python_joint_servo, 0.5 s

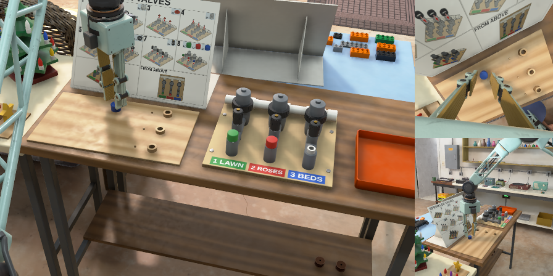R joints 13 57 83 0 40 47, 911 -208 855, 0 0 -100, -87 -50 0, 41. Torso joints 177. Base. Camera -273 -190 1662, 75 -18 -63, -21 -98 3
arm.servo_j([0.231, 0.990, 1.451, -0.001, 0.702, 0.818])
arm.gripper.move(0.041)
torso.move(0.177)
base.move(0.000, 0.000, 0.000)

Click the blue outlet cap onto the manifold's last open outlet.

arm.servo_j([0.231, 1.010, 1.452, -0.001, 0.677, 0.818])
